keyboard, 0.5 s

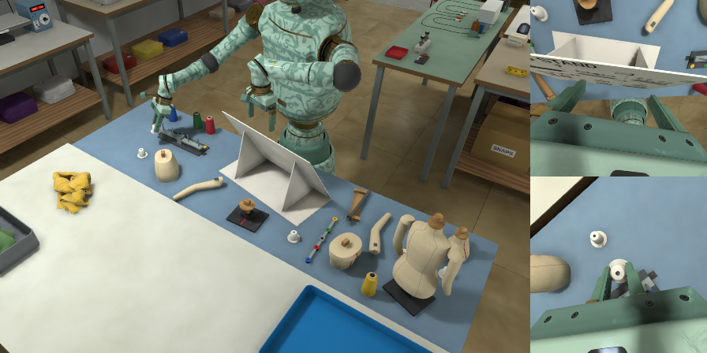R -485 1042 1520, -37 90 -21, -49 0 87, 25. L -17 846 1273, 0 100 0, -63 0 78, 110. Base. Camera 1135, 0 66 75, 100 0 0

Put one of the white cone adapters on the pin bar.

R> d59 r16 w26 x25
